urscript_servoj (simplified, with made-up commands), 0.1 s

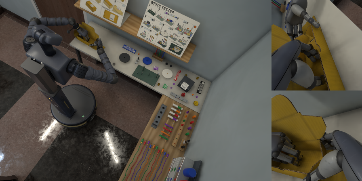R joints 34 40 -58 107 30 -27 94, 539 -10 842, 7 88 -47, 100 -9 -1, 96, tips 15 -8 124, 21 106 124, 4 102 125, -12 99 121, -28 98 106. L joints 71 41 -83 91 99 -52 -51, 541 98 819, 13 -1 -99, -2 100 -2, 41, tips 15 -18 125, 24 -75 126, 6 -75 125, -10 -41 66, -22 -39 60. Torso joints 631. Base. Camera -424 -790 2324, 42 9 -90, 44 -89 12
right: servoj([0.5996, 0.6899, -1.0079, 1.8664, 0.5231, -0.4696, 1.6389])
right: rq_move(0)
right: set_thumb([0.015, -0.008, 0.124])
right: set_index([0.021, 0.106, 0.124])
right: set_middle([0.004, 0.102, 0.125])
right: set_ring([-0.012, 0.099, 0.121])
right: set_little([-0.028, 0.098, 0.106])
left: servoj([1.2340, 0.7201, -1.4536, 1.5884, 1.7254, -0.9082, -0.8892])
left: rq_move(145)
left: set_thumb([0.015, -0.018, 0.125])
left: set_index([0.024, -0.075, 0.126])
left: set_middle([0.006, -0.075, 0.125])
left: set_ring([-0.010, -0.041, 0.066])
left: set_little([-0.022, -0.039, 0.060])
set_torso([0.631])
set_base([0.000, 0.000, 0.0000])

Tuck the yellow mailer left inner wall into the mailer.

right: servoj([0.6061, 0.6863, -1.0124, 1.8580, 0.5288, -0.4690, 1.6363])
right: rq_move(51)
right: set_thumb([0.016, 0.012, 0.127])
right: set_index([0.020, 0.097, 0.127])
right: set_middle([0.004, 0.095, 0.126])
right: set_ring([-0.012, 0.098, 0.121])
left: servoj([1.2210, 0.7094, -1.4666, 1.5708, 1.7132, -0.9024, -0.8917])
left: rq_move(129)
left: set_thumb([0.016, -0.018, 0.125])
left: set_index([0.026, -0.084, 0.126])
left: set_middle([0.006, -0.074, 0.125])
left: set_little([-0.021, -0.039, 0.060])
set_torso([0.630])
set_base([0.000, 0.000, 0.0002])
